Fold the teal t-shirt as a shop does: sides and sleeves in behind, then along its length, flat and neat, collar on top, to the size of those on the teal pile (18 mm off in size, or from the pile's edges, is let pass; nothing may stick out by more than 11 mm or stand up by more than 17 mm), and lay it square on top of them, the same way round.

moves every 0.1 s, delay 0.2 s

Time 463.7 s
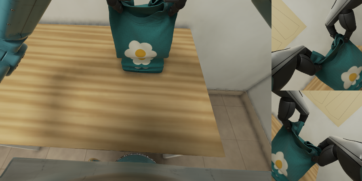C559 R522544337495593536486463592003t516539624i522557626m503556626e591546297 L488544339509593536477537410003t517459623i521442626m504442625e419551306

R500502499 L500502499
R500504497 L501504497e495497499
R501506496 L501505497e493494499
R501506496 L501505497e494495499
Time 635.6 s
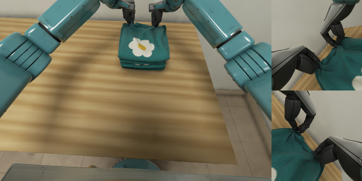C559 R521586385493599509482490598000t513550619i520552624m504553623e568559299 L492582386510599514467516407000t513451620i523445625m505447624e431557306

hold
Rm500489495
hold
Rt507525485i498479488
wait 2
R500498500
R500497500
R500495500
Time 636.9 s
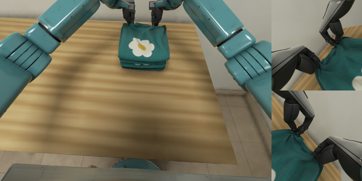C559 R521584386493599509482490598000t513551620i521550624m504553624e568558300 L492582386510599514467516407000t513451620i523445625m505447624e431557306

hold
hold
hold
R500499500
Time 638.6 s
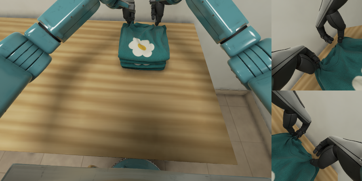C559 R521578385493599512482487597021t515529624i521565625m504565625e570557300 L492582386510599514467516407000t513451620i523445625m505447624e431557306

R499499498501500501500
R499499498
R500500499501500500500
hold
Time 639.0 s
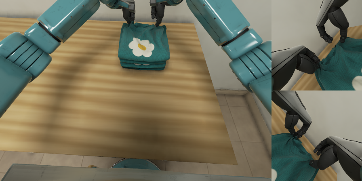C559 R520578384493599514482484597030t515525624i521569625m504569626e571558299 L492582386510599514467516407000t513451620i523445625m505447624e431557306

hold
R500501500
R500502500
R500504501501500500500
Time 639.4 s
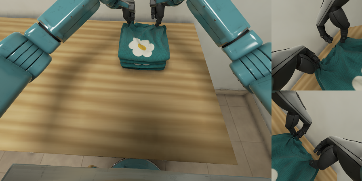C559 R520578384493599515482484597030t515525624i521569625m504569626e572558299 L492582386510599514467516407000t513451620i523445625m505447624e431557306

R500505501
R501506501501500500500
R501506501501500500500
R501506501501500500500
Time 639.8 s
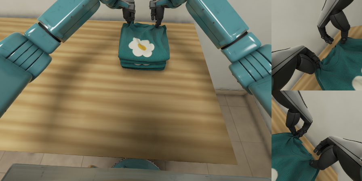C559 R520580384493598516482483597030t515525624i521569625m504569626e572559298 L492582386510599514467516407000t513451620i523445625m505447624e431557306

R500506501501500500500
R500507501502500500500
R501507501
R501506501501500500500
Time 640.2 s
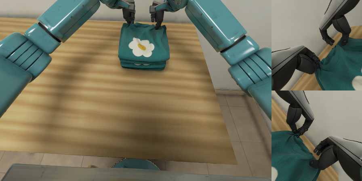C559 R521582384493598518482481597030t515525624i521569625m504569626e572561298 L492582386510599514467516407000t513451620i523445625m505447624e431557306

R500505501
R500504501501500500500
R500503501
hold
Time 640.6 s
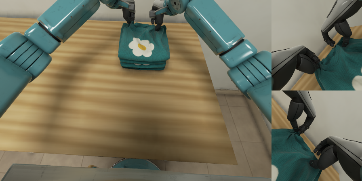C559 R521585385493598520482480596030t515524624i521569625m504569626e573563297 L492582386510599514467516407000t513451620i523445625m505447624e431557306

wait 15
Rt499500500
hold
hold
R499501501499496500500
R499502501498491500500
R498502500498488500500
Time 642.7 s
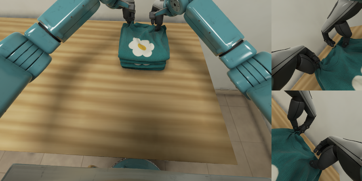C559 R521585385493598520482479596030t515524624i521569625m504569626e573563297 L492582386510599514467516407000t513451620i523445625m505447624e431557306

R498501500499487500500
R498501500499487500500
R499501500499488500500t500502500i500498500m500498500
R499501499499491500500t501506499i500497499m500497499
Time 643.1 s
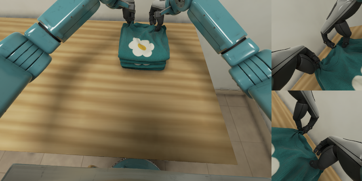C559 R520585385490598516466482592030t515524624i521569625m504569626e573562297 L492582386510599514467516407000t513451620i523445625m505447624e431557306

R500501498500495500500t500502500i500498500m500497500
R501501498500498500500t500507499i500496499m500497499
R501501498500499500500t501520494i499487497m500493498
R501501498t503533486i499478492m501488495
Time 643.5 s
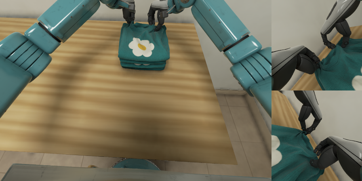C559 R520586384489598514454483587024t516528624i521567625m504567625e573561298 L492582386510599514467516407000t513451620i523445625m505447624e431557306

R501501498t504534484i499478491m501487495
R501501498i499482492m500490496
R501500498501501501500
R502500498502502501500t503526486i499480491m500491497
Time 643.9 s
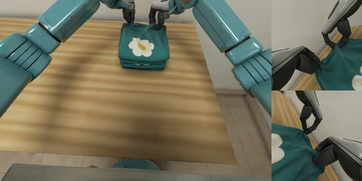C559 R520586383488598514454483587001t517542620i521558623m505559622e574561297 L492582386510599514467516407000t513451620i523446625m505447624e431557306

R502500498503502501500t504526486i501478491m501490497
R501501498t504527486
R501501498502501500500t503528485i497477490m501489496
R501500499503501501500t502529484i496477489m500489495
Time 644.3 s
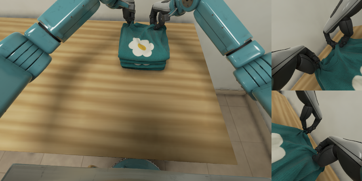C559 R521586383488598516455480587000t517543620i521559624m504558623e576563296 L492582386510599514467516407000t513451620i523446625m505447624e431557306

R500499499503501501500t502530484i496476489m500488495
hold
Ri498475488
R500500500t503531483i498474488m501488495
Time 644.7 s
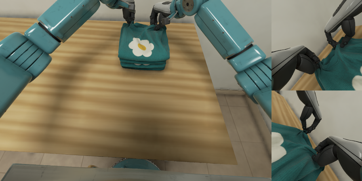C559 R521586382487597520457476587000t518542621i522558625m504557624e578565295 L492582386510599514467516407000t513451620i523446625m505447624e431557306

Ri498474487
Rt504532482m501488494
Ri498473487m500487494
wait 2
Rt503534481
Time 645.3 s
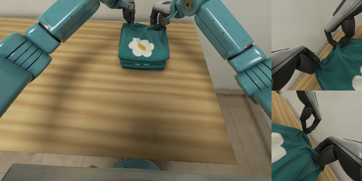C559 R521586382487597521457476587000t518542622i522558625m505556625e578565295 L492582386510599514467516407000t513451620i523446625m505447624e431557306

R500500500
R500498500500501500500i498473486 L500499500
R501496500499502500500
R501494501498503499500i498472486 L500498500
R501493501498504499500 L500497500
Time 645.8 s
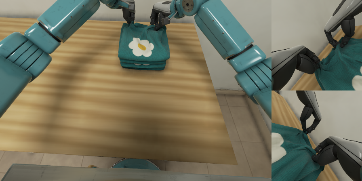C559 R521585382487597521458476587000t517542623i521558626m502555625e578565295 L492582386510599514467516407000t513451620i523446625m505447624e431557306

R501493501498504499500 L500497500
R501493501498504500500 L500497500
R501493501498504500500 L500497500
R502493501498504500500 L499496500
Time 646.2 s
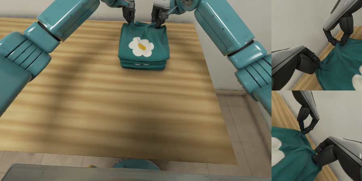C559 R521583382489598518462479590000t517541623i521558626m502555625e577563296 L492581386510599514467516407000t513451620i523446625m505447624e431557306

R502494501498504499500 L499496500
R502495501498505499500 L500497500
R502496501498504500500 L500498500499500500500
R502496501498503500500 L500498500
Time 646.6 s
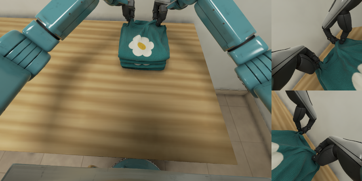C559 R522580383490598516468482593000t517541623i521557626m502555625e576561297 L492580386510599514467516407000t513451620i523446625m505447624e430556306

R502497500499503500500 L500498500
hold
L500499500
hold
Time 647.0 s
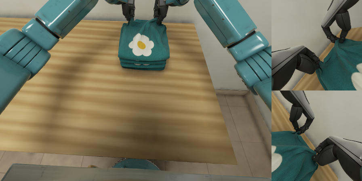C559 R523578383491599514473484595000t516541623i521557626m502555625e575559298 L492579386510599513467515407000t513451620i523446625m505447624e431555306

hold
R500500502
R501500503499501500500 L499501501
R501500504 L499501503
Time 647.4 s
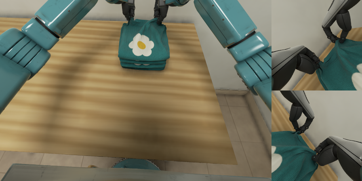C559 R523578383491599514473484595000t516541623i521557626m502555625e575559298 L492578386510599513467515407000t513451620i523446625m505447624e431555306

R501501504 L499501504500499501500
R501501505 L500500504
R501501505500501499500 L500501504
R501501505 L500501504
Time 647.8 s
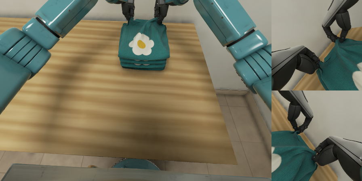C559 R524579384492599513474485595000t516541623i521557626m502555625e574558298 L492579387509599513467515407000t513451620i523446625m505447624e432555306

R501501505500501500500 L499501504
R501501504 L499500503
R500500503 L500500502
hold
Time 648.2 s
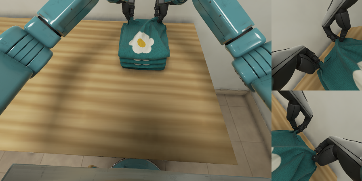C559 R524579386492599513475485596000t516541623i521557626m502555625e572557299 L491579388509599513467515407000t513451620i523446625m505447624e433554307

hold
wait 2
R501501501 L499500502
R501502503501501500500 L499501503
R501502504 L499501504501500500500
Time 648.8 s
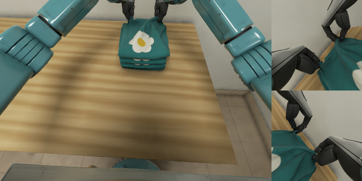C559 R524579387492599513475485596000t516541623i521557626m502555625e571557299 L491579389509599513467515407000t513450620i523446625m505447624e433554307

R501502504501500500500 L499502504
R501502504 L499502505501500500500
R501503504501500500500 L499503505
R501504503501500500500 L499503503501501499500
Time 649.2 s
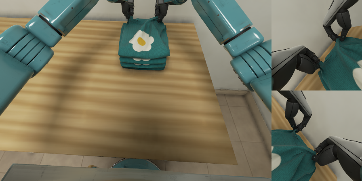C559 R525580389492599514476484596000t516541623i521557626m502555625e571557299 L491580390509599514467516407000t513450620i523446625m505447624e434554307

R500505501501500500500 L499504502
R500505501 L499505501501500500500
R500505501 L501505501
R500505500 L501506501
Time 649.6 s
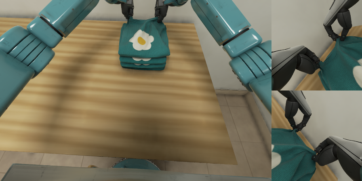C559 R525581390492598516475483595000t516541623i521557626m502555625e571558299 L491581392510598515467517407000t513451620i523446625m505447624e434554307

R499505500 L500506500
R499505501 L500506500
R499505501 L501505500
R499504500 L501505500
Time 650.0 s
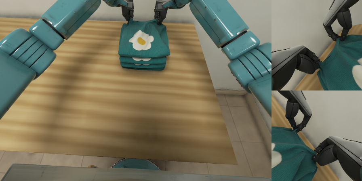C559 R525583390492598516475483595000t516541623i521557626m502555625e571559299 L491583392509598515467518407000t513450620i523446625m505447624e434555306

R499503500 L501503500
R499502500 L500502500
hold
hold
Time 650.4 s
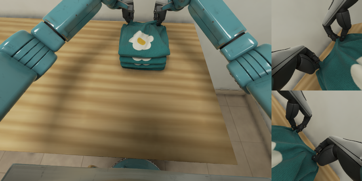C559 R524585390492598516475483595000t516541623i521557626m502555625e570559299 L491585392509598515467518407000t513450620i523446625m505447624e435556306

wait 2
R500498503t504533482i498473487 L502498502t507475485i496525487
R499497506500499501500t502523489i499481491m502492496 L503497505t505485493i497518492m500506497
R498497505t500503498i500496497m502502499 L503497505t503505501i498502498m499497500
R499499503t498495501i500501499m501503500 L502499503t502513504i498498500m499496501
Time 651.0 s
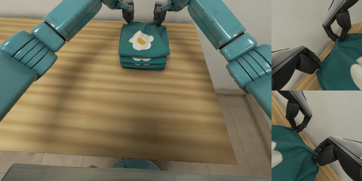C559 R524585391492598516475483595000t516541623i521557626m502555625e570559299 L491585393509598515467518407000t513450620i523446625m505447624e435556306

R499499503t498487502i500507500m501509500 L501499502t503521505i499491500m499490501
R499499503501500500500t498490503i500504501m500505501 L501499503501500499500t504518505i499495500m500495501
R499499503502500500500t499487501i500508500m500509500 L501499503502500499500t502514502i500492500m500492500
R499499502502501500500t500497500i500502500m500502500 L501500502502500500500t500502500i500498500m500499500
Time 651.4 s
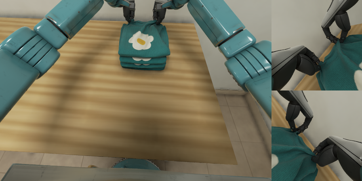C559 R524585392491598516475483595004t516539623i521558625m504557625e568558300 L492584394509598515467517407000t513457622i521443625m504444625e437554307

R499499502502500500500t500494499i500507500m500506500 L501499502502500500500t500505499i500494500m500494500
R499498502503500500500t500500499i500502500m500501500 L501498502503500500500t499501499i500499500m500498500
R500498502503500500500t500495500i500506500m500506500 L500498502503500499500t500507500i500493500m500493500
R500498501503500500500e505499499 L500498501503500499500t500505500m500494500
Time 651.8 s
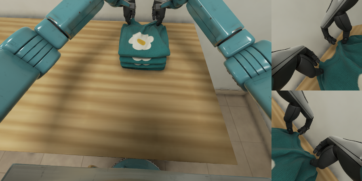C559 R523584393491598519475480595023t515527624i521565625m504565625e568558300 L493584395510598518467520408020t515471625i521436625m504436625e437555307

R500496500e505498500 L500496500m500495500
R500493499501500501500 L500494499501500500500
R500491498501500500500 L500491498
R500489498 L500489498
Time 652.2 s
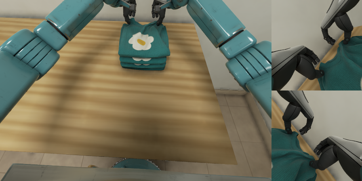C559 R523583394491597523475476594033t515523624i521571625m504571625e569558299 L493583396511597522467524409033t515477624i521429625m504429625e436556307

R500488497499500500500 L500487497
R500487496 L500487496499500500500
R500488495498500500500 L500488495498500500500
R500490495498500500500 L500491495498500501500
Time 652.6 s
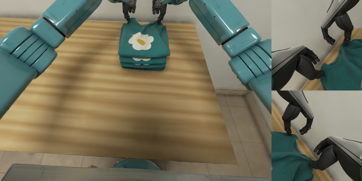C559 R523578393491597523475476594034t515523624i521571625m504571625e570556300 L493578395511597522467525409034t515478624i521429625m504429625e435554307

L499495497
L500499499499500500500
L500500500
hold
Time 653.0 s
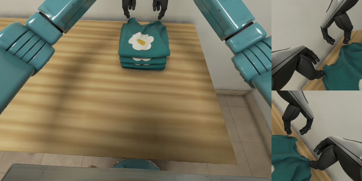C559 R523574391491597521475477594034t515523624i521571625m504571625e571555300 L493574393510597520467522408034t515478624i521429625m504428625e435552307

R500500499t500502500i500498500m500498500 Lt500498500i500502500m500502500
R500499497499500500500t501506499i500497500m500499500 L500499497499500500500t500494499i500504499
R501498494498500500500t500502500i500498500m500498500 L499498493t500498500i500502500
R501497490497500500500 L499498490498500501500t500493499i500504499m500502499
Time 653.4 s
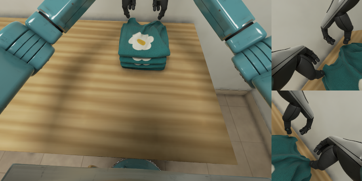C559 R523574391491597521475478594032t515523624i521570625m504571625e571555300 L493574393511598519467522408032t515477624i521430625m504429625e435552307

R501497488496500499500 L499498488496500501500t500502501i500499501m500501500
R502498487496500499500t500499500 L499497486496500500500
R502497485496500500500 L499497484496500500500e491498499
R501498483495500500500 L499498483495500501500
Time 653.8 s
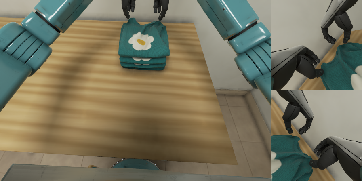C559 R523573386492598516475482595029t515525624i521569625m504569625e572555300 L492573388510598516467518407027t515473624i521432625m504431625e433552307

R501497482495500499500 L499498481495500501500
R501498481495500499500 L498499479494500501500
R501498479494500500500 L498499479494500501500
R501499478494500500500 L499498478494500501500
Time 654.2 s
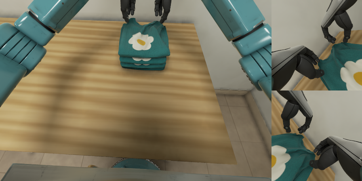C559 R524572379492599510475489596029t515525624i521569625m504569625e575556299 L492572380509599509467511406030t515476625i521431626m504431625e430553307

R501500478493500499500 L499499477493500501500
R500500477492500499500 L498500476493500501500
R499500476492500500500 L498501475492501501500
R499502475492500500500 L498502474492501502500
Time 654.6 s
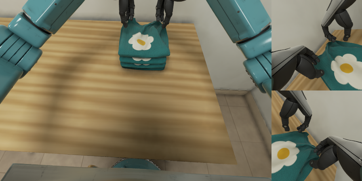C559 R524572370493600502475496597029t515525624i521569625m504569625e578557298 L491572371507600501467503406030t515476625i521431626m504431625e427553306

R499504475491500499500 L499504474492500502500
R499504477491500499500 L499505476492500501500
R498505479492500499500e504500499 L499505478492501501500
R499506482493500500500 L499505481493501501500
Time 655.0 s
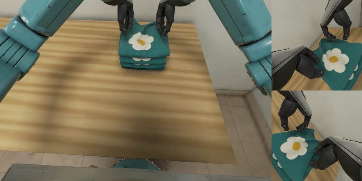C559 R524573358494599488475510596029t515525624i521569625m504569625e580558297 L490573358505599489466491406030t515476625i521431626m504431625e425555305

R500506485493500500500 L500506484493501501500
R500507489494500500500 L500507488494501501500
R500509491496500499500 L500509491496500501500
R500511493 L500511493
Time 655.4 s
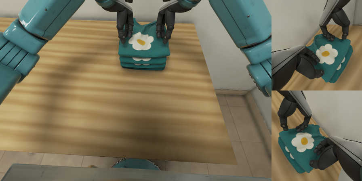C559 R524575350494597478475520595029t515525624i521569625m504569625e581559296 L490575350504598478465481408030t515476625i521431626m504431625e424556305

R501512495498500500500 L500512495498500500500e496504498
R501511497 L500512496
R501510498499500500500 L500511498499500500500
R500507499 L499508499
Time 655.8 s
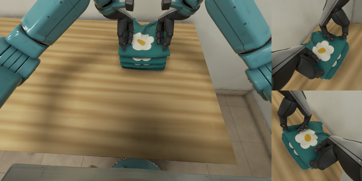C559 R524580347494597475475523594029t515525624i521569625m504569625e582561295 L490580347503597475465477409030t515476625i521431626m504431625e423559304

R500505499 L500505500
R499505500 L500504500
R500505500 L500504500
R500504500 L500504500
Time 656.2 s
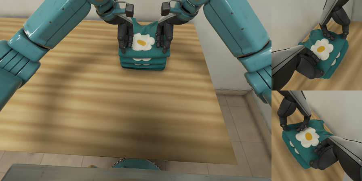C559 R524583347495596474475524594029t515525624i521569625m504569625e583563294 L490583347503597474465477409030t515476625i521431626m504431625e422560303

R500504500 L500504500m500499500
L500503500
Rm500501501
hold
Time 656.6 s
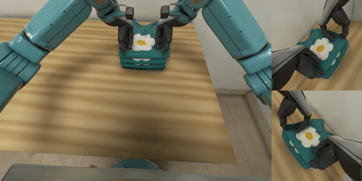C559 R524584347494596474475524594029t515525624i521569625m504568625e583564294 L490585347503597474465477409030t515476625i521431626m504431625e422561303

Ri500501500
Rm500502501
hold
Ri499501500 Li500500499m500498501
L500501500
R500501500
R500501499m500502500 L500501499
R500501497 L500501498
R501501496m500503500 L500501497
R501501496i501500500 L500501497i500500501
